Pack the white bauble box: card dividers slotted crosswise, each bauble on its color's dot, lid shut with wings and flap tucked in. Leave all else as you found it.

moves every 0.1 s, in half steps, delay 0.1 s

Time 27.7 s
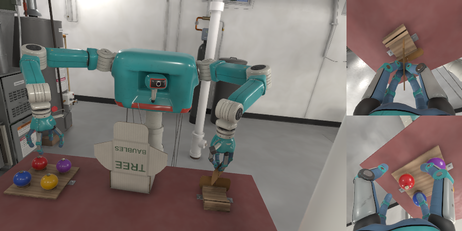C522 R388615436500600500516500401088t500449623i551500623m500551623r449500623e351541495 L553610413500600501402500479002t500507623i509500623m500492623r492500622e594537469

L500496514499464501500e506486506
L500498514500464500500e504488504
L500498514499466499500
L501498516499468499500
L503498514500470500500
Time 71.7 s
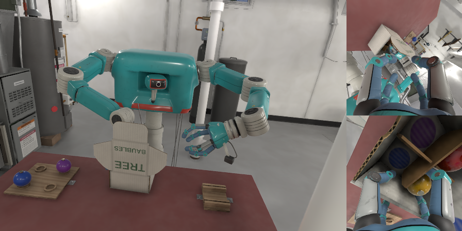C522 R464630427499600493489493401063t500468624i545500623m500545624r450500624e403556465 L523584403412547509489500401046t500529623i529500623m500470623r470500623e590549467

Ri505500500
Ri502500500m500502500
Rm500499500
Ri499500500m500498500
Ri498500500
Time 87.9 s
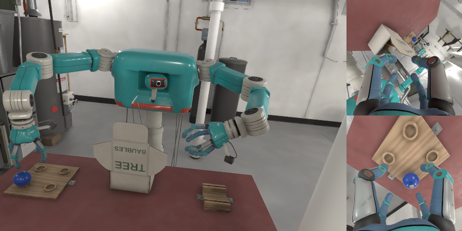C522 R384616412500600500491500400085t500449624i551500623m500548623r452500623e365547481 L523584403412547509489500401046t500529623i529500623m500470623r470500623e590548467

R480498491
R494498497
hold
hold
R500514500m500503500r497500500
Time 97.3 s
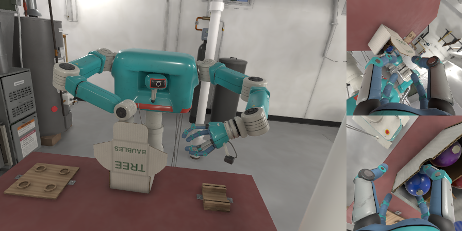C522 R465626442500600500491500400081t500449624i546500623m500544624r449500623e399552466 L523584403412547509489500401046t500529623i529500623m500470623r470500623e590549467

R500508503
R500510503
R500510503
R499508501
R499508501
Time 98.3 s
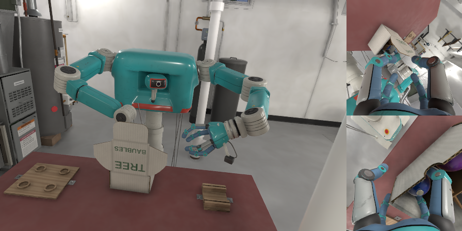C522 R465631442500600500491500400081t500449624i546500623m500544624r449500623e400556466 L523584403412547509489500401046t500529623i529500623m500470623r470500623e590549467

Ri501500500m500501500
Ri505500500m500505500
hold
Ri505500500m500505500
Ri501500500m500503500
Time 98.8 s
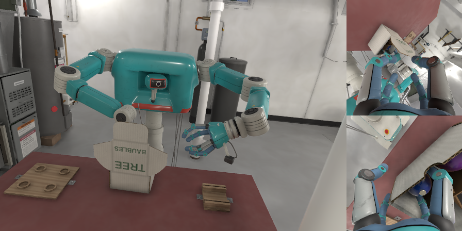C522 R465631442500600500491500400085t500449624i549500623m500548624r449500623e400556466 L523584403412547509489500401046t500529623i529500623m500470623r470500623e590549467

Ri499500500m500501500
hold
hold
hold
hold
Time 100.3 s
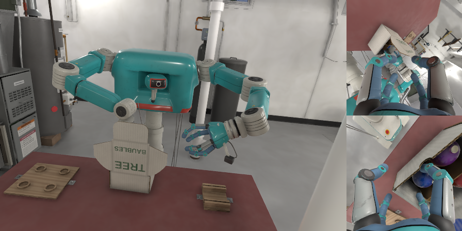C522 R465623442500600500491500400087t500449624i549500623m500549624r449500623e399552466 L523584403412547509489500401046t500529623i529500623m500470623r470500623e590549467

R500444503
R500452500
R499464501
R500478503
hold
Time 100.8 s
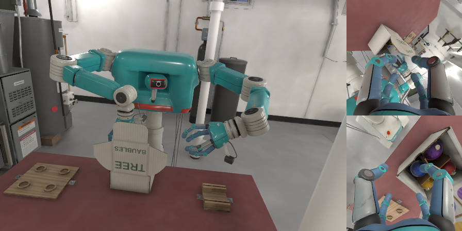C522 R465611442500600500491500400087t500449624i549500623m500549623r449500623e397544465 L523584403412547509489500401046t500529623i529500623m500470623r470500623e590549467

hold
hold
R503500497500506500500t500508500i492500500m500491500r509500500
R507500493500512500500t500512500i488500500m500488500r512500500
R511500492500518500500i488500500m500488500r512500500
R513500487500522500500t500511500i488500500m500488500r512500500
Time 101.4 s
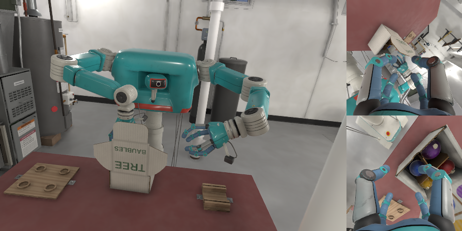C522 R466611441500600500486500401074t500455624i544500623m500543623r455500623e398544465 L523584403412547509489500401046t500529623i529500623m500470623r470500623e590549467

R513500485500524500500t500512500i488500500m500488500r512500500
R516502485499526501500t500513500i488500500m500488500r512500500
R516502485497526500500t500513500i488500500m500488500r512500500
R516502485499526499500t500513500i488500500m500488500r512500500
R514502483500528500500t500506500i492500500m500492500r512500500
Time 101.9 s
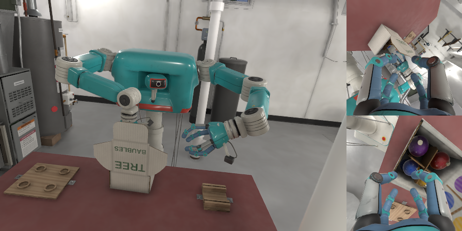C522 R470612437500600500464500407039t500474624i527500623m500526623r472500623e403546464 L523584403412547509489500401046t500529623i529500623m500470623r470500623e590549467

R514502483499528501500t500506500i494500500m500494500r505500500
R517500483499528501500i496500500m500496500r505500500
R517500483500528500500t500506498i494500498m500494498r505500498
R514502483499526499500t500501500i498500500m500498500r503500500
R514502486497524500500i499500500
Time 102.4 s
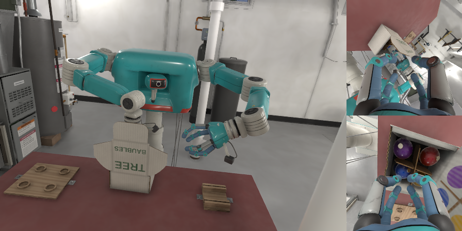C522 R474614431500600501440500420019t500484623i517500623m500517623r483500623e410547464 L523584403412547509489500401046t500529623i529500623m500470623r470500623e590549467

R513504487499522501500t500499500
R511506489500520500500
R510512490500516500500
R509516492500510500500
R507518493500506500500
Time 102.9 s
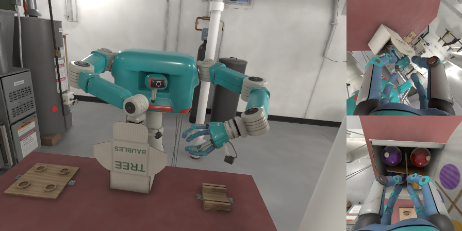C522 R477616428500600500425500433019t500484623i516500623m500516623r484500623e415549464 L523584403412547509489500401046t500529623i529500623m500470623r470500623e590549467

R506518497
R501510499
hold
hold
hold
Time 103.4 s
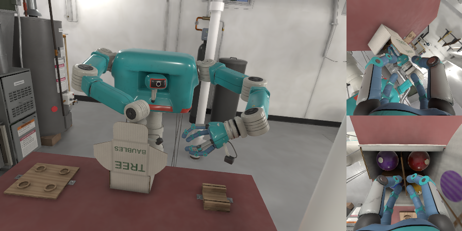C522 R478620426500600500424500435019t500484623i516500623m500516623r484500623e418552464 L523584403412547509489500401046t500529623i529500623m500470623r470500623e590549467

R500498503
R500502503
R500506503
R501508501
R501506501
R500506503
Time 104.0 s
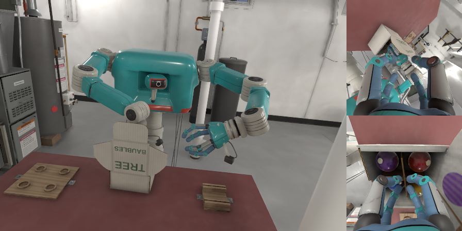C522 R479622426500600500424500435019t500484623i516500623m500516623r484500623e418553464 L523584403412547509489500401046t500529623i529500623m500470623r470500623e590549467

R499506501
R499506501
R500506503
R500506503
R499504501
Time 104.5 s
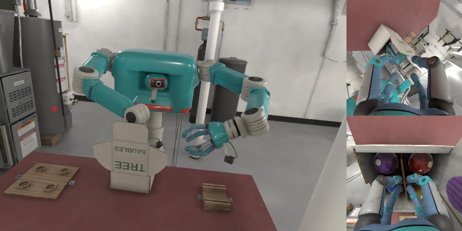C522 R479624426500600500424500435019t500484623i516500623m500516623r484500623e419554464 L523584403412547509489500401046t500529623i529500623m500470623r470500623e590549467

Rr499500500
hold
R500500503r497500501
hold
Rt500504500i495500500m500494500r502500501
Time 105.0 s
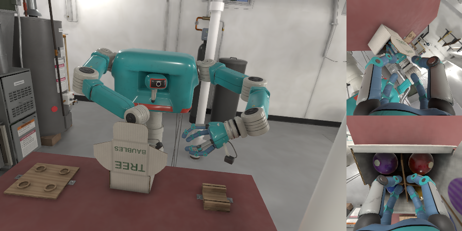C522 R478625426500600500424500435019t500484623i516500623m500516623r486500622e419554464 L523584403412547509489500401046t500529623i529500623m500470623r470500623e590549467

hold
Rt500504500i494500500m500499499r503500501
Rt500505500i494500499r504500500
Rt500499500i494500499r504500500
Ri494500500r505500500
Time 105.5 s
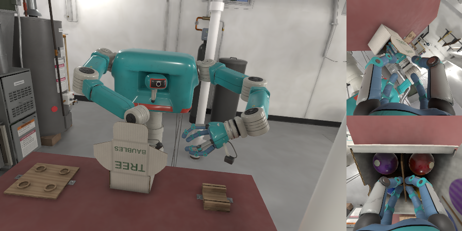C522 R478625426500600501424500435011t500488623i511500623m500513623r489500623e419555464 L523584403412547509489500401046t500529623i529500623m500470623r470500623e590549467

Rt500503499i496500498m500496499r503500498
Rt500508497i491500494m500490496r509500495
Rt500512495i486500490m500486493r514500491
Ri485500490r514500491
Rt500509495
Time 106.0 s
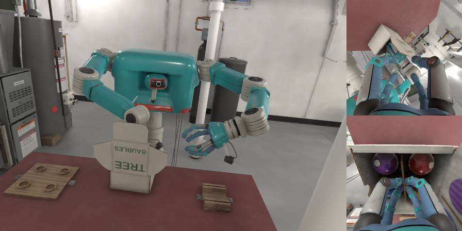C522 R478625426500600500424500435007t500490623i508500623m500510622r491500623e419554464 L523584403412547509489500401046t500529623i529500623m500470623r470500623e590549467

Ri486500492
R499496501i487500492
R497496503
hold
hold
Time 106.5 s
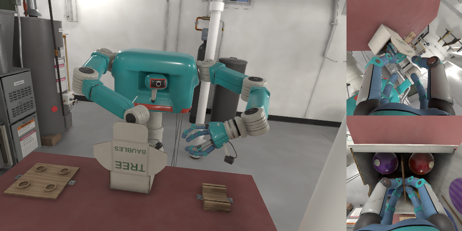C522 R478625426500600500424500435006t500491623i508500623m500510621r492500622e418554464 L523584403412547509489500401046t500529623i529500623m500470623r470500623e590549467

R499498504
hold
R499496501
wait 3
Rt500505498i493500497m500495498r507500497
Rt500499500i499500500m500499500r501500500
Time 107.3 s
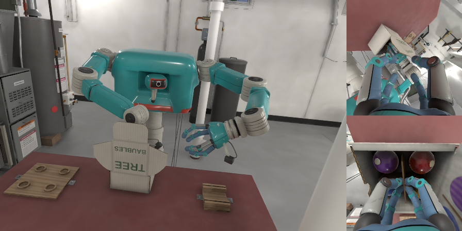C522 R478625427500600500424500435006t500491623i508500623m500510621r492500622e418554464 L523584403412547509489500401046t500529623i529500623m500470623r470500623e590549467

Rt500498500i501500500m500501500r499500500
Rt500497499i503500499m500503499r497500499
Rt500497499i504500499m500504499r496500499
hold
Rt500498500i503500500r497500500
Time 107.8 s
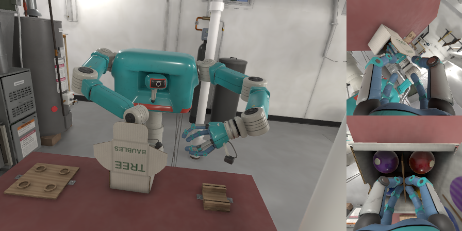C522 R478625427500600500424500435013t500487622i512500622m500513621r488500622e418554464 L523584403412547509489500401046t500529623i529500623m500470623r470500623e590549467

Rt500498501i503500501m500500502r498500501
Rm500500502r498500501
Rm500500502r498500501
R501492501i501500500
R501480501i501500500m500501500
R500470503
R499468501
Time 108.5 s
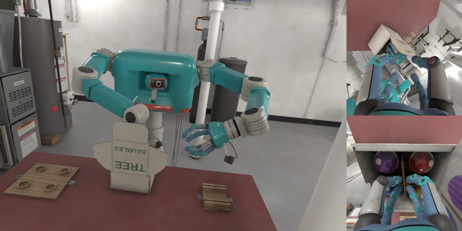C522 R478623426500600500424500435017t500485623i515500623m500515623r485500623e418553464 L523584403412547509489500401046t500529623i529500623m500470623r470500623e590549467

R499476501
hold
hold
R501496501
hold
R500488508t500491500i509500500m500508500r491500500
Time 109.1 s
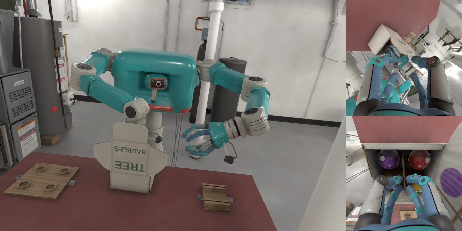C522 R478619427500600500424500435018t500485623i516500623m500516623r485500623e417551464 L523584403412547509489500401046t500529623i529500623m500470623r470500623e590549467

R496472518500502497500t500486500i514500500m500514500r486500500
R488456528503508492500r487500500
R480446537507514479500
R473446535513520468500
R469456528517524461500
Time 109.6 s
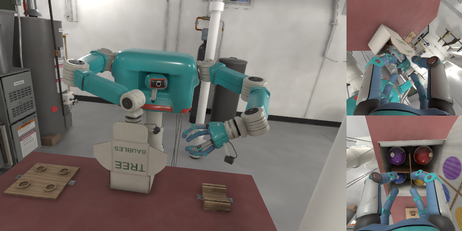C522 R476611432508600503421508440043t500471623i528500623m500528623r472500623e407547464 L523584403412547509489500401046t500529623i529500623m500470623r470500623e590549467

R466468522519526459500
R467476518517528458500
R470488515516530459500 L489496503
R470502512515532461500 L470496504
R470518507513532462500 L449496505500498500500
